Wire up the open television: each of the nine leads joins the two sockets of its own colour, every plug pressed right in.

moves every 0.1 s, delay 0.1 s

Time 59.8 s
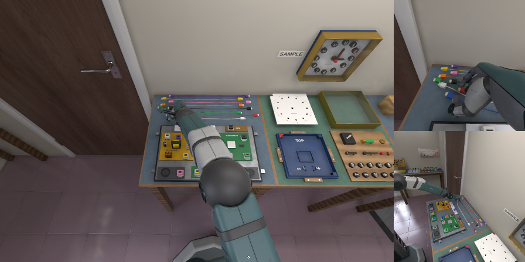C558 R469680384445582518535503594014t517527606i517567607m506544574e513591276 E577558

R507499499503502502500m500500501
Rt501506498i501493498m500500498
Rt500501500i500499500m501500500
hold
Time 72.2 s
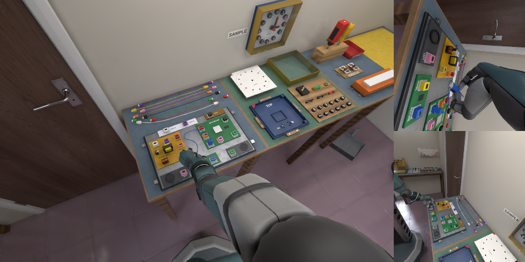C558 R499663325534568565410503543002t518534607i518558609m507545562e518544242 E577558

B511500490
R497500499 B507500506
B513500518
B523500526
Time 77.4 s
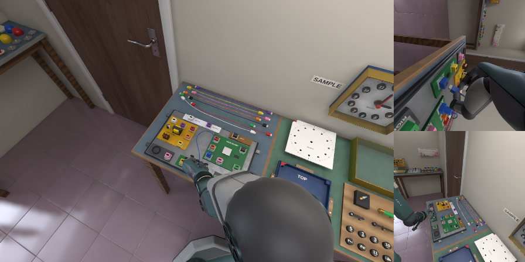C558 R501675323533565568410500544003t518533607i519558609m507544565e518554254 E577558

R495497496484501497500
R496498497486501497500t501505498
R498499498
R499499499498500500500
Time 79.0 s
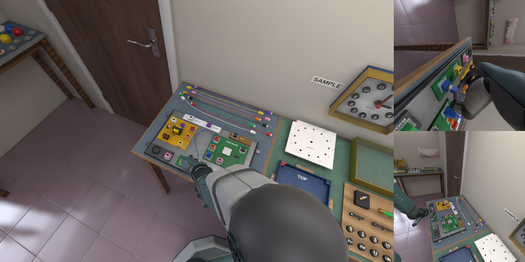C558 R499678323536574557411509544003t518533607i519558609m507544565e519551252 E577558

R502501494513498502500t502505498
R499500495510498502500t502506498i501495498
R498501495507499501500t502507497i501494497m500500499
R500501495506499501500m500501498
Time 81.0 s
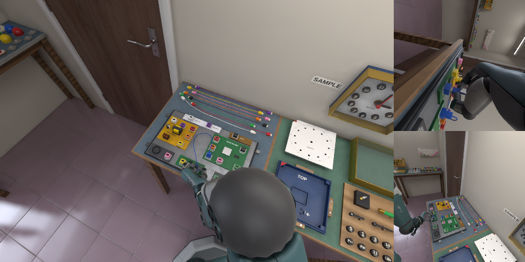C558 R499677320529554579409490540003t518534607i518558609m507545564e515561260 E577558

R500505501
R500506500
R500508500
R500508500
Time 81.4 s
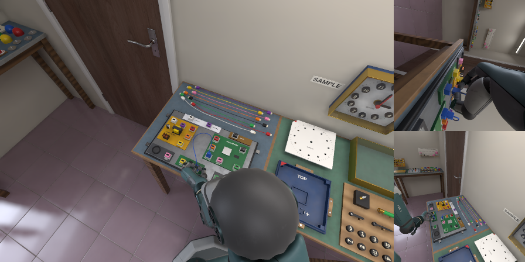C558 R499678320529556578409490541003t518534607i518558609m507545563e515560260 E577558

R501508500
hold
R501505500499500500500
hold
hold
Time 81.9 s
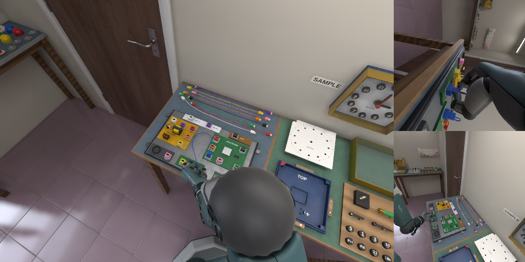C558 R499679320529556578409490541002t517534607i518559609m507545563e515561260 E577558

R500503500t503514492i503486492
R500501500t500501500i500499500
R500500500t500498500i500502500
Rt500496500i500504500
R500497500t501496500i500504500
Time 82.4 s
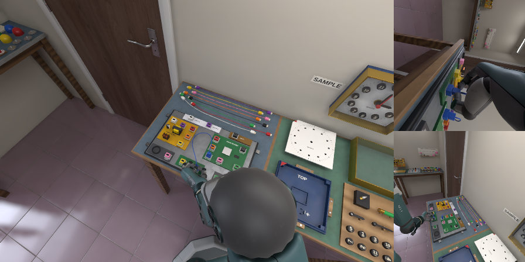C558 R499679320529557577409491541004t517533607i518559609m507545563e515560260 E577558

R500494501
R501491501t501500500i499502499m500499504
R501491501t500501500i500501499m500498507
R501494502m500498508
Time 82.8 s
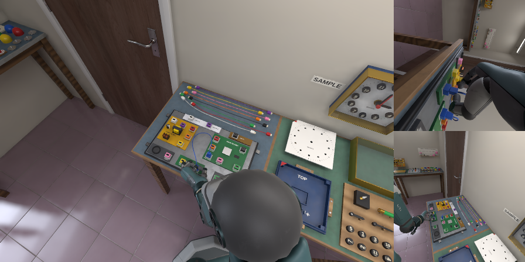C558 R499676320529557577409491541009t518530607i518563609m507544565e516558257 E577558

Rm500500506
R500500501m500501504
Rt500505500i500494500m500501503
hold
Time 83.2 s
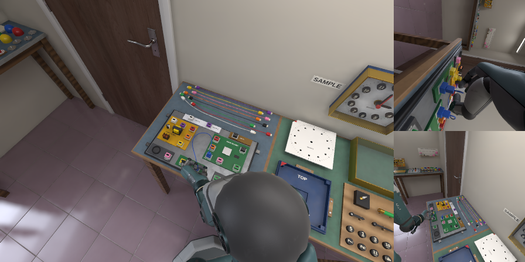C558 R499675321529557577409491541008t518531607i518563608m507543572e516557257 E577558

hold
Ri501494499
Ri501494499
Rt500501499
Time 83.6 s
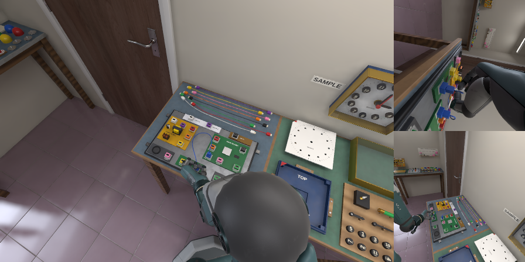C558 R499675321529557577409491541000t518536607i518557608m507544574e516557257 E577558

Rt500502500i500496500
Rt500503500i501496500
Rt500503500i501496499
Rt500505500i501496499
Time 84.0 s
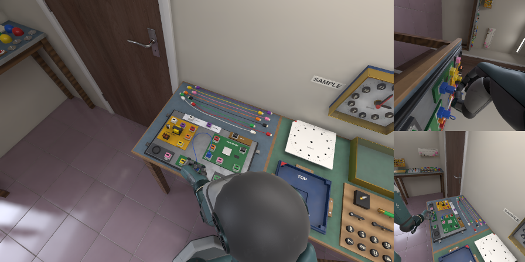C558 R499675321529557577409491541000t518537607i519551608m507544574e516557257 E577558

R501501500t500505499
R501504500t500506499i500499499
R500506500500500500500t501507495i501493495m500500499
R500508500t502513491i502487491m500500497
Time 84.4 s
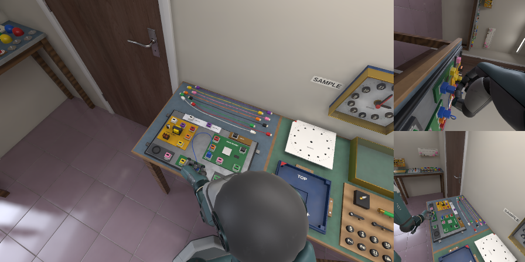C558 R499676321529556577409491541000t517540607i520551608m507544574e516558258 E577558

R501510501t503517487i504483487
R501512500t503516489m500500497
R502514500499500500500i503484489m500500497
Rm500500497
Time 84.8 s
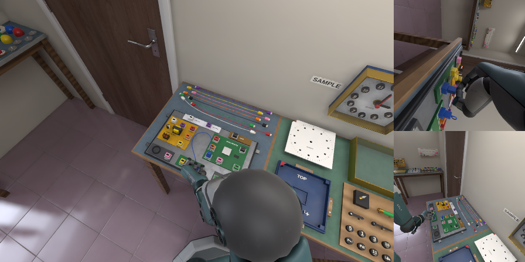C558 R499677322529556578409490541000t517541605i520550606m507544571e515559260 E577558

Rm500500497
Rm500500497
R502514499499500499500m500500497
Rt503515491i503484490
R501512499t502510494i502490494m500500501
R501510499t501499500i499502500m500498504
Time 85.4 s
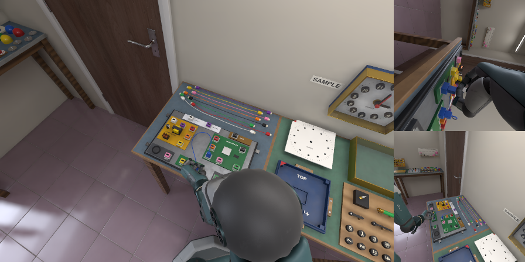C558 R498676322529557577410489541000t517541605i520550606m507544566e515559259 E577558

R501507500t501491502i499511502m499499508
R501503500t501490502i498513502
R501500500t502489502i498513503m500501504
R500496498t502491502m500501502
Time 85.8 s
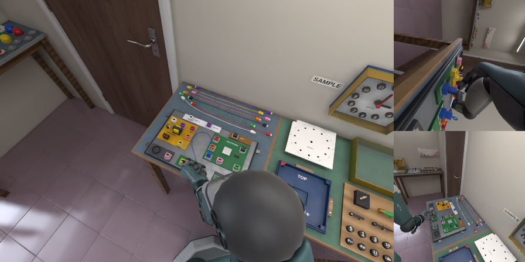C558 R499676321529557577409490541001t516535605i518560607m506543573e516558258 E577558

R498490494500499500500t502493502i500501500
R496484492500499501500t500491501i499505500
R491481497496502506500t498486504i498516504
R486480507492505513500t497483511i498521514
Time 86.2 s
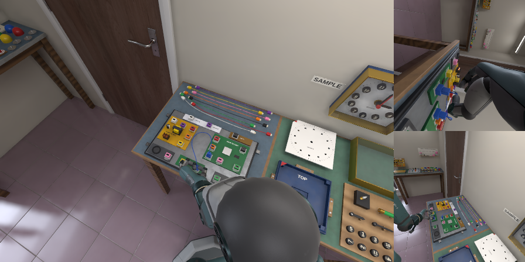C558 R497672319528558576409489541015t518525607i517567608m506544574e516555255 E577558

R480483525486511521500t498483514
R475487541481516528500
R473491551479521532500i500504503
R473493554478523533500t499498502
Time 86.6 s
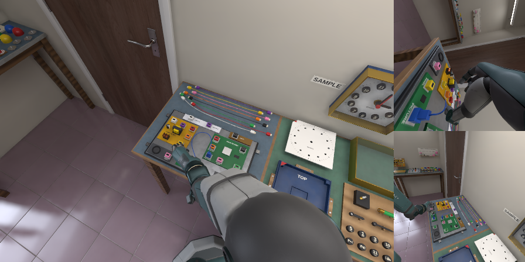C558 R488666330516581556425473561044t516506621i516586622m506544574e517550249 E577558

R473495556478525533500
R473495556479526532500
R474496556480527531500
R475497555480528530500
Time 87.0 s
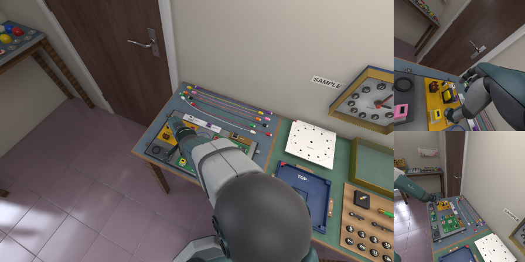C558 R476664353489596526468472591046t515505622i515589623m506544574e516557256 E577558

R477498551482527528500
R480498545484525524500
R485499533489519518500
R491500522493513512500
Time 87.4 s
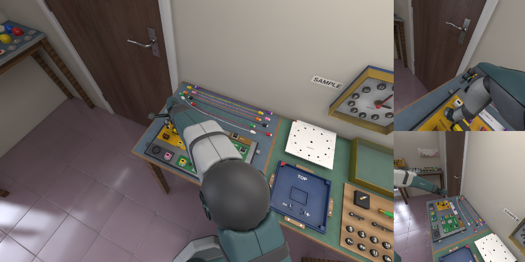C558 R465663373460591510512494599046t515505622i515589623m506544574e512571266 E577558

R496501510497506506500
hold
R500500500
R501500500500500500500
hold
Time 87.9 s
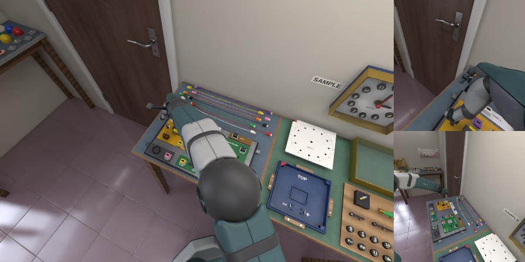C558 R463663377454588510521500598046t515505622i515589623m506544574e511577269 E577558

hold
B500500499
B500500492
B499500478
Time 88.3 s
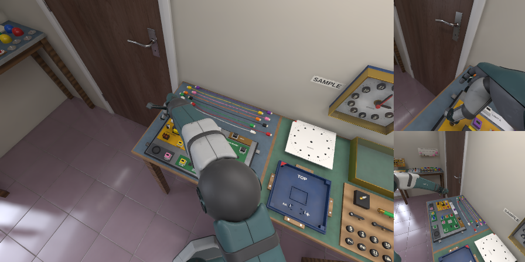C558 R463663377454588510521500598046t515505622i515589623m506544574e511577269 E577558

R501499500 B498500462
R501499500 B498500449
R501500500 B498500439
R501500500 B498500431
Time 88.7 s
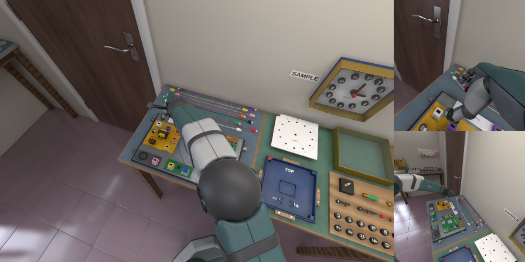C558 R463663377454588510521500598046t515505622i515589623m506544574e510577269 E577558

R501500500 B497500427
B497500427
B497500430
B498500436
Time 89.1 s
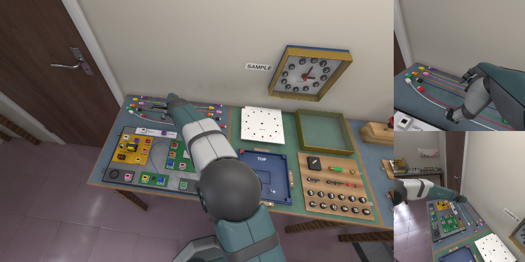C558 R464663377454588510521500598046t515505622i515589623m506544574e510577269 E577558

B498500446
B498500459
B499500473
R499500500 B499500488
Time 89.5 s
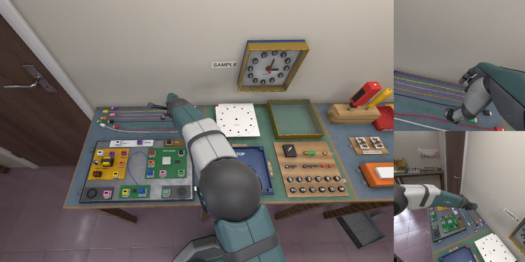C558 R463663377454588510521500598046t515505622i515589623m506544574e511577269 E577558

R499500499 B494500499
B483500505
R498499499 B469500509
B456500512
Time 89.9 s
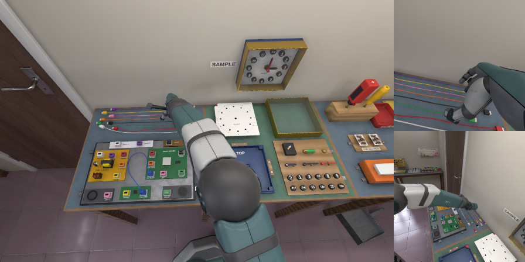C558 R462663376454588510521500598046t515505622i515589623m506544574e512577270 E577558

B446499514
R500500500 B440499515
B437499515
B437499514
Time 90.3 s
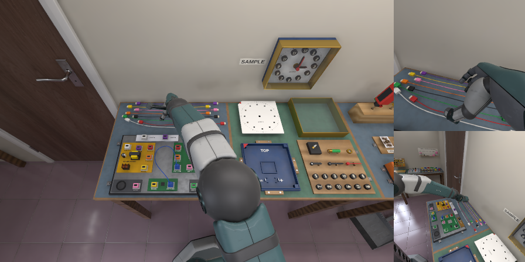C558 R463663377454588510521500598046t515505622i515589623m506544574e515577270 E577558

B441499514
B448499513
B457500511
B469500507
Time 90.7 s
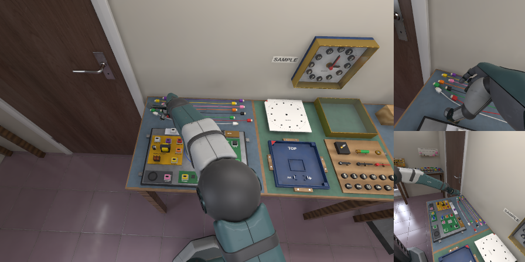C558 R463663377454588510521500598046t515505622i515589623m506544574e514577270 E577558

B483500504
hold
hold
hold
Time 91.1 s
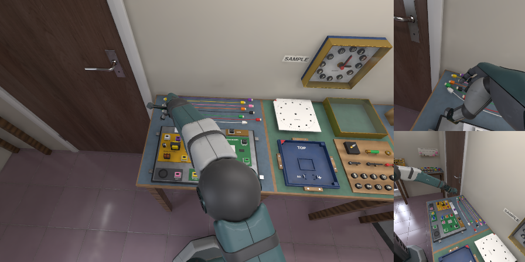C558 R463663377454588510521500598046t515505622i515589623m506544574e511577269 E577558

hold
hold
hold
R499512506495502500500
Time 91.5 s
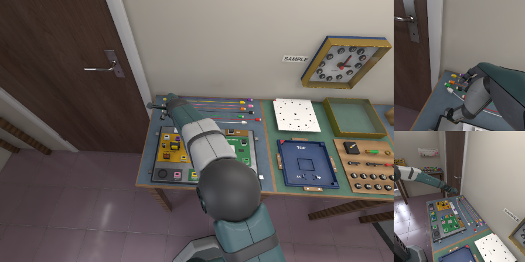C558 R463663377454588510521500598046t515505622i515589623m506544574e511577269 E577558

R497525513490503499500
R497536518488504499500
R497538518488504499500
R499534510493503499500
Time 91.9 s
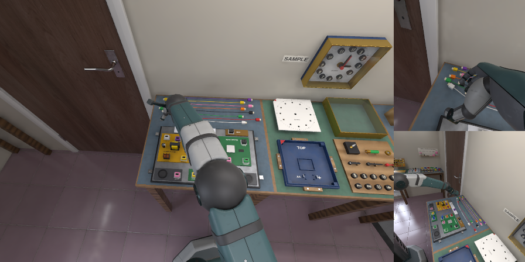C558 R462674382455589499525513596046t515505622i515589623m506544574e510590274 E577558

R500526503498501500500
R500516501
R500511500
R499506496
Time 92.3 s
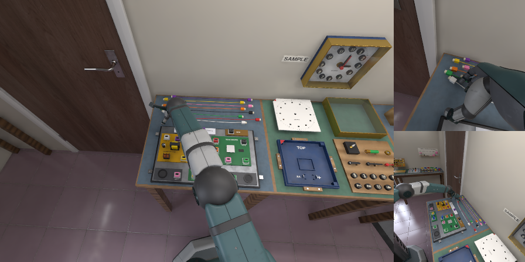C558 R462685383456589496527518595046t515505622i515589623m506544574e509607277 E577558

R498502490500499500500
R496502485
R495501483499499500500t501502498i499494495
R496495487t501504491i501487485
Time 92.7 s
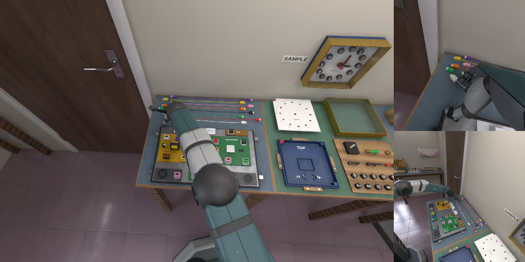C558 R461685380455589496526517595040t516512622i515589623m506544574e508602277 E577558

R498490493500499500500t500504485
R502488503503499500500t500508487i501490490
R504492508505499500500t500508492i501491497
R505495510507499501500t501508497i501489499
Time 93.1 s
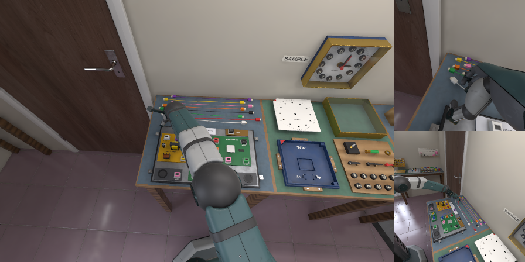C558 R461682379455589498525515596026t516518608i516575608m506544574e508596275 E577558

R505496511507499501500t501510499i500495500
R506497512507499501500i501495500
R505498511507499501500t500500499i501497499m500500499
R504498509506499501500i500498500m500499500
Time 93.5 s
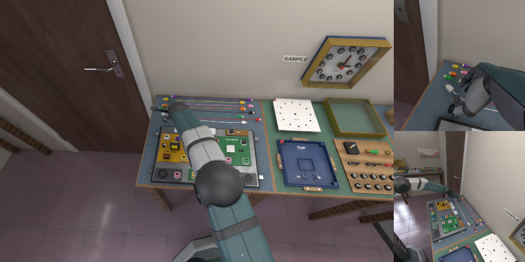C558 R463680384454589507523504597012t517528606i518566608m506544574e510596276 E577558

R504498507505499500500t500499500m500500501
R503499505503500500500t500502500m500500501
R501499502t500504500
Rt500505499i501494498m500500498
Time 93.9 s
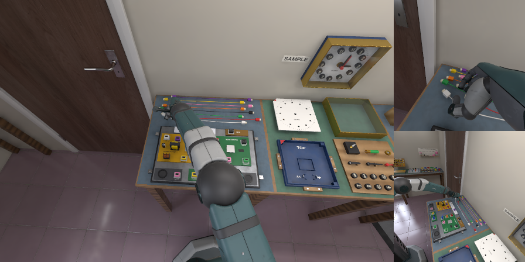C558 R464680386454588511523500597012t517527606i517565608m506543575e511597276 E577558

Rt500501500i500499500m500500499
Rt501504499i501496498m500500499
R501497500t500499501i499503501m500500501
R502494499i500502501
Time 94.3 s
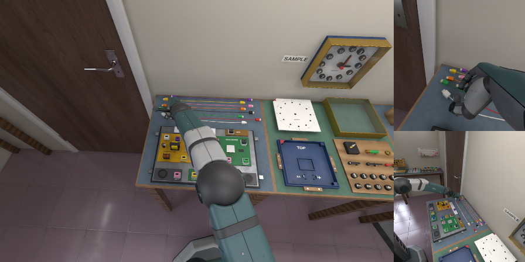C558 R464680386454588511523500597007t518530606i518562607m506543573e511597276 E577558

R503488499
R503483498
R502476495
R500472491500500501500
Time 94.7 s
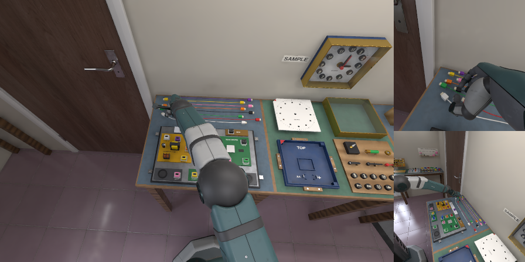C558 R465674386454588511523499597010t517529607i518565608m506543574e511593276 E577558

R496474485501500502500
R492480480
R490487480500499502500
R490493484
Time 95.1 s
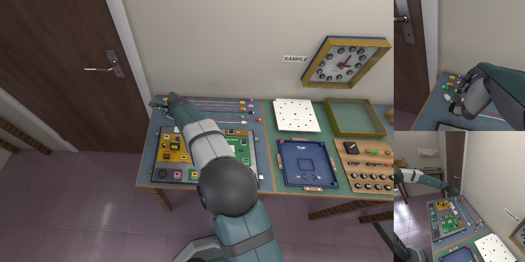C558 R463664379452587512523499597010t517529607i518565608m506543574e511580271 E577558

R494498491
hold
hold
hold
B494500495
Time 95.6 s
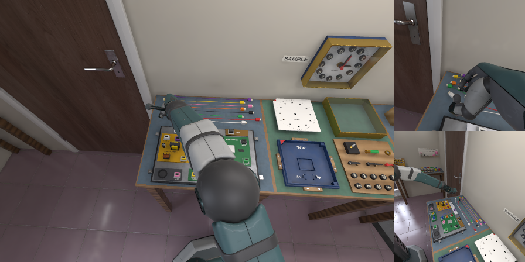C558 R461663376451586512522499597010t517529607i518565608m506543574e511576269 E577558

B482500486
B469501475
B458501466
R501500500 B449502459
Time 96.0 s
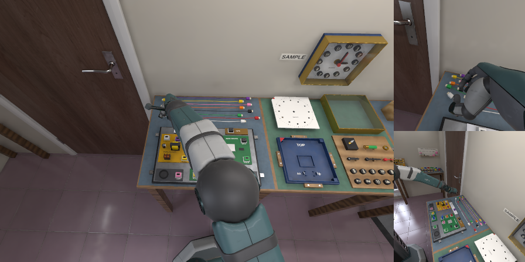C558 R461663376451586512522500598010t517529607i518565608m506543574e510577269 E577558

B441502452
B437503448
B435503447
B435503448
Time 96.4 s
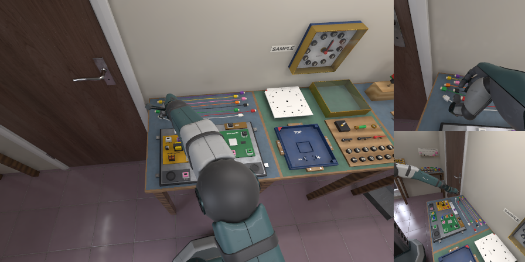C558 R461663376451587512522499597010t517529607i518565608m506543574e511576269 E577558

B438503451
B444503455
B453502462
B464501472
